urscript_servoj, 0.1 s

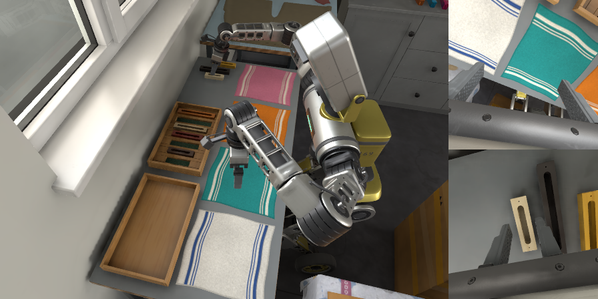R joints 114 82 -110 91 -92 79 20, 448 -506 49, 26 -6 -96, -21 -98 0, 36. L joints 141 45 -109 107 -52 98 -121, 358 187 225, 0 0 -100, 0 -100 0, 110. Torso joints 239. Base. Camera 393 681 931, 0 -62 -78, -100 0 0
servoj([1.9900, 1.4357, -1.9233, 1.5831, -1.6085, 1.3823, 0.3539]) # right
rq_move(172) # right
servoj([2.4522, 0.7923, -1.8985, 1.8691, -0.9064, 1.7128, -2.1192]) # left
rq_move(0) # left
set_torso([0.239])
set_base([0.000, 0.000, 0.0000])

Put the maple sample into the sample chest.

servoj([1.9827, 1.4366, -1.9261, 1.5843, -1.6102, 1.3724, 0.3549]) # right
